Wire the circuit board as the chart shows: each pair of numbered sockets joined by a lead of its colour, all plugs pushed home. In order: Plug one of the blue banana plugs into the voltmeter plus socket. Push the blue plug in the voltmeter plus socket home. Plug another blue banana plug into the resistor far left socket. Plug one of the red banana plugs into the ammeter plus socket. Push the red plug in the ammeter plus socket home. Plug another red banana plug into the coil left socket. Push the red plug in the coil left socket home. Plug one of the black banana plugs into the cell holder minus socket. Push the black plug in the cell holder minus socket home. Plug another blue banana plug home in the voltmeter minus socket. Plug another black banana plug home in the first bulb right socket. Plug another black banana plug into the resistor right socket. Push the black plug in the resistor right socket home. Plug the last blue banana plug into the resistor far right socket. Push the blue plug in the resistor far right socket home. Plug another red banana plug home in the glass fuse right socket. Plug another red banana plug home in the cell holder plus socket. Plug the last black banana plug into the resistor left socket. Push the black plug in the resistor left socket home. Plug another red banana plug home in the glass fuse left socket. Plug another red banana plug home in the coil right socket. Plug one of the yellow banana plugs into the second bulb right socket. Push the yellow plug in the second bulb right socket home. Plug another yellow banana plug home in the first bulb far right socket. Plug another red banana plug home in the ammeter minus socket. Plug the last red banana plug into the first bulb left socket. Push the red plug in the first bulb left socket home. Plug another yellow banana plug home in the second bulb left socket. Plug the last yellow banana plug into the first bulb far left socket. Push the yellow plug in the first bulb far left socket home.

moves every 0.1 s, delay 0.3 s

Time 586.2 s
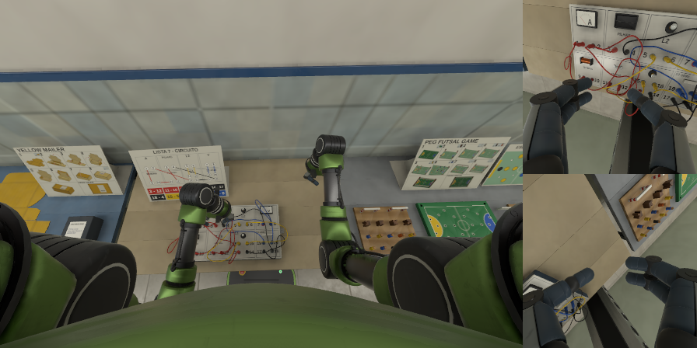C562 R564693338540586470576450459040t500471630i512528631m488528631e555656264 L452697303474596491596527512050t500534646i512467646m488467647e443654222 E500562

L422501516497466504500
L431501512497470503500
L443501508497476503500
L462501504498485502500
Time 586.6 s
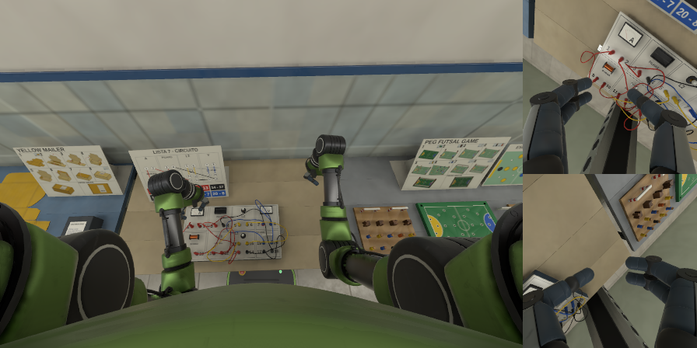C562 R564693338540586470576450459040t500471630i512528631m488528631e555656264 L431694310476595481584530546050t500534646i512467646m488467647e448656233 E500562

L478501501499492502500
hold
L497501500500499501500
hold
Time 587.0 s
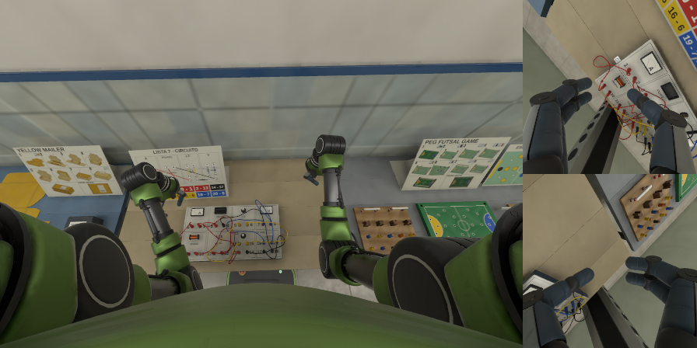C562 R565693338540586470576450459040t500471630i512528631m488528631e555656263 L409694314483594470563534570050t500534646i512467646m488467647e446657244 E500562

hold
hold
hold
hold
